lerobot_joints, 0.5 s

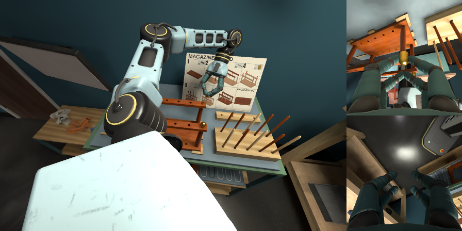R joints 78 74 -57 105 93 -111 -89, 431 -371 1086, 0 0 -100, -50 87 0, 27, tips 19 -21 131, 19 22 131, -19 21 131, -19 -21 131. L joints 113 69 -121 75 -55 111 -47, 387 413 1022, -48 -37 -80, 60 -80 1, 13, tips 18 14 130, 19 -15 131, -19 -5 127, -19 5 127. Torso joints 710. Base. Head 68 51. Camera 82 70 1405, 23 58 -78, 93 -38 0
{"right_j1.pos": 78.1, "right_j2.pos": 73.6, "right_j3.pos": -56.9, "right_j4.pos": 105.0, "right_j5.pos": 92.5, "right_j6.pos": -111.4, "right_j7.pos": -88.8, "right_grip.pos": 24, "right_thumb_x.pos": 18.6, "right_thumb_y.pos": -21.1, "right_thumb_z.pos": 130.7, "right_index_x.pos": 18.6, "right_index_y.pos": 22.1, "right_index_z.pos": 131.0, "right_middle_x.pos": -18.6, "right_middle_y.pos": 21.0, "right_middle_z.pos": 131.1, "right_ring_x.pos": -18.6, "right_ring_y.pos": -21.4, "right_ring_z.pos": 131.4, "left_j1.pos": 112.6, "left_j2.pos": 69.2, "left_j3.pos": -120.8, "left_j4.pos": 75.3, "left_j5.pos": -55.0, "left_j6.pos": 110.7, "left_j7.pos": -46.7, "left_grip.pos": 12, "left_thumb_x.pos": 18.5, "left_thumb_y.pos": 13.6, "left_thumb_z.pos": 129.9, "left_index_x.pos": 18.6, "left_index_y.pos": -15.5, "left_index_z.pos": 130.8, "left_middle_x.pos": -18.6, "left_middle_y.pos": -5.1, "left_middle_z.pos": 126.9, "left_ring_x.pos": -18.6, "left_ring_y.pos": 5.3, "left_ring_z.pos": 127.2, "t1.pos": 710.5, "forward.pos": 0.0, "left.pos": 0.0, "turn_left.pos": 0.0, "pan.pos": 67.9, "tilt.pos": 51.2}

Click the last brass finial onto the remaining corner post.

{"right_j1.pos": 78.1, "right_j2.pos": 73.6, "right_j3.pos": -56.9, "right_j4.pos": 105.0, "right_j5.pos": 92.5, "right_j6.pos": -111.4, "right_j7.pos": -88.8, "right_grip.pos": 24, "right_thumb_x.pos": 18.6, "right_thumb_y.pos": -21.9, "right_thumb_z.pos": 130.7, "right_index_x.pos": 18.6, "right_index_y.pos": 21.7, "right_index_z.pos": 130.9, "right_middle_x.pos": -18.6, "right_middle_y.pos": 21.3, "right_middle_z.pos": 131.2, "right_ring_x.pos": -18.6, "right_ring_y.pos": -21.3, "right_ring_z.pos": 131.4, "left_j1.pos": 118.9, "left_j2.pos": 83.6, "left_j3.pos": -117.6, "left_j4.pos": 90.6, "left_j5.pos": -52.3, "left_j6.pos": 107.7, "left_j7.pos": -22.2, "left_grip.pos": 0, "left_thumb_x.pos": 18.4, "left_thumb_y.pos": -4.7, "left_thumb_z.pos": 121.0, "left_index_x.pos": 18.6, "left_index_y.pos": 15.5, "left_index_z.pos": 113.8, "left_middle_x.pos": -18.6, "left_middle_y.pos": 13.6, "left_middle_z.pos": 115.2, "left_ring_x.pos": -18.6, "left_ring_y.pos": -13.3, "left_ring_z.pos": 115.6, "t1.pos": 710.4, "forward.pos": 0.0, "left.pos": 0.0, "turn_left.pos": 0.0, "pan.pos": 67.9, "tilt.pos": 51.2}
